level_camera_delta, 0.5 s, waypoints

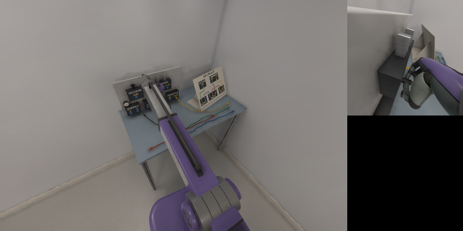R -127 590 849, -17 92 36, 90 0 43, 0, tips 13 37 104, 20 58 102, 7 32 70, -8 29 64, -17 31 56. Base. Camera 775, 0 72 70, 100 0 0

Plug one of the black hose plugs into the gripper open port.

R499503499499499500500t500493501i500506501m500500501r500500500l500499500 B500500500
